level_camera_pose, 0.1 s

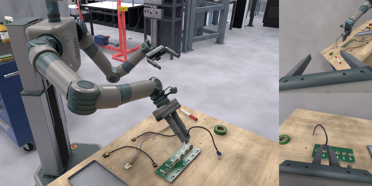R 182 639 782, 52 71 -47, -67 0 -74, 22. L 167 499 1330, 48 7 -88, -84 35 -42, 128. Camera 729, -1 47 88, 100 2 0
R546660445552571453433500426022 L542625582548507412416535458128

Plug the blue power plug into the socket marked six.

R546666445553571453433500425001 L542625583548507412416535457128
